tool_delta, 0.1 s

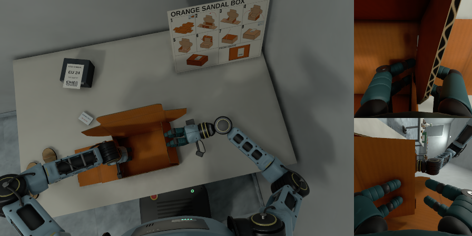R -42 939 123, -94 23 -23, -23 -97 -6, 40, tips 19 -28 112, 19 28 113, -19 28 113, -19 -28 112. L -241 1107 74, 0 100 0, -97 0 -24, 0, tips 18 14 119, 19 -2 125, -19 -7 122, -19 7 121. Base. Camera 1118, 0 98 22, 100 0 0

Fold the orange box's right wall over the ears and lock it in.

R500451493506500500501t500500501i500500500m500500500r500499500 L500502505500500500500t500498500i500501501m500512493r500489494 B500500500
